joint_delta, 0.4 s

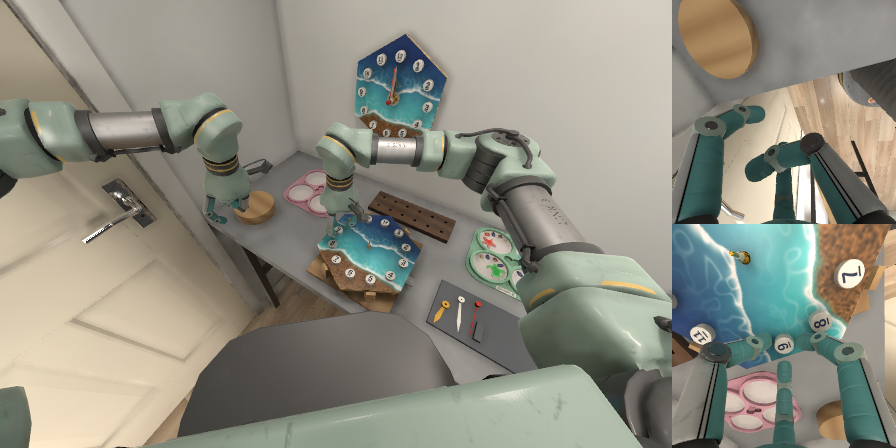R joints 87 24 -91 97 -127 107 134, 499 -79 83, 0 0 -100, 7 100 0, 32, tips 0 -24 147, 20 12 146, -21 13 147. L joints 105 31 -105 102 -121 105 -84, 520 177 151, 10 17 -98, -49 -85 -19, 46, tips 0 -29 102, 28 -16 147, -28 -16 147. Torso joints 377. Base. Camera 104 -11 558, 64 -10 -76, -15 -99 0

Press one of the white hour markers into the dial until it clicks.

R517500482500523482368501t500500500i501500500m499501500 L500500500500500500500499t500500500i500500500m500499500 B500500500
